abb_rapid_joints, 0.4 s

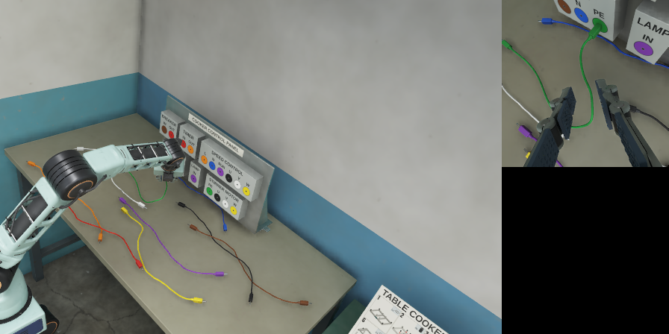R joints 42 29 48 90 10 46 -58, 636 63 118, 38 45 -81, 77 -64 0, 32. Torso joints 150. Base. Camera -176 -845 1072, 68 47 -57, 66 -72 20
MoveAbsJ [41.6,28.8,47.6,90.2,9.7,46.4,-57.5], vmax, fine, tool0;
g_MoveTo 32.4;
Set_torso [150.3];
Set_base [0.0,0.0,0.0];

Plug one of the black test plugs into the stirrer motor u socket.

MoveAbsJ [46.7,43.1,52.5,77.3,9.0,59.7,-77.9], vmax, fine, tool0;
Set_base [0.1,0.0,0.0];
